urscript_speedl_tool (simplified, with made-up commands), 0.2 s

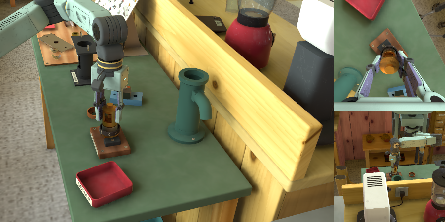R -110 613 910, 0 100 0, -95 0 32, 39. Camera 718, 4 54 84, 100 -8 0

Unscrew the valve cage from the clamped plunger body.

speedl(in_tool([0.000, -0.002, -0.001, 0.01, 0.00, -1.96]), a=5)
rq_move(195)
